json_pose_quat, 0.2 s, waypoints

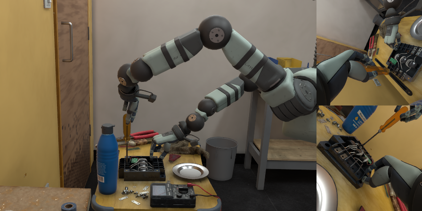R 523 265 31, 22 22 -95, 64 70 31, 7, tips 13 25 104, 13 51 106, 6 38 53, -9 36 46. L 542 389 204, 18 8 -98, -52 85 -3, 16, tips 12 -25 104, 20 -51 105, 5 -56 105, -9 -36 47. Camera -259 1230 566, 61 -75 -26, -77 -63 3
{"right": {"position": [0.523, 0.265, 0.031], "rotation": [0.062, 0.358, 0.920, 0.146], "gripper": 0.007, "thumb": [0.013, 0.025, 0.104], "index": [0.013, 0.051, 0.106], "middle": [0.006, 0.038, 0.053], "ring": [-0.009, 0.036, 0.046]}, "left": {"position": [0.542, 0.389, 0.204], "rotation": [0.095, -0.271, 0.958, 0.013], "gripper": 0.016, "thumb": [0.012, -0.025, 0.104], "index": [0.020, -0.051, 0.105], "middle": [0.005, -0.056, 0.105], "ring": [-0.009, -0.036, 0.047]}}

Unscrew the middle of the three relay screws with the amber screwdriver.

{"right": {"position": [0.523, 0.265, 0.028], "gripper": 0.000, "thumb": [0.015, 0.045, 0.097], "index": [0.018, 0.026, 0.094], "middle": [0.005, 0.038, 0.053]}, "left": {"rotation": [0.095, -0.273, 0.957, 0.013], "gripper": 0.001, "thumb": [0.013, -0.043, 0.098], "index": [0.019, -0.047, 0.104], "middle": [0.004, -0.043, 0.100]}}
